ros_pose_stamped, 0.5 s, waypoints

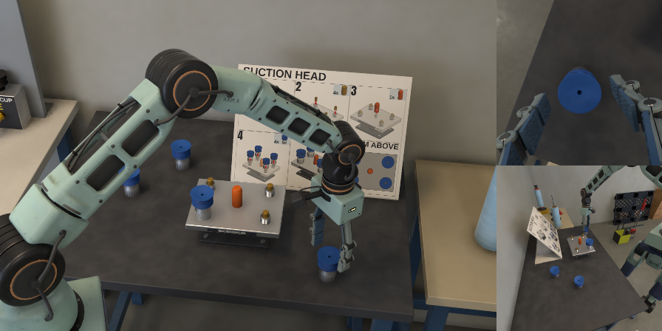R 166 -575 904, -1 0 -100, 95 31 -1, 76. Base. Camera -705 -160 1930, 74 -20 -64, -26 -97 0
pose: {position: {x: 0.1659, y: -0.5747, z: 0.9041}, orientation: {x: -0.589, y: -0.808, z: 0.004, w: 0.006}}
gripper: {position: 0.0761}
base: {forward: 0.0000, left: 0.0000, turn_left: 0.000}

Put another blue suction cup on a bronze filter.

pose: {position: {x: 0.1663, y: -0.5747, z: 0.8873}, orientation: {x: -0.590, y: -0.808, z: 0.005, w: 0.005}}
gripper: {position: 0.0683}
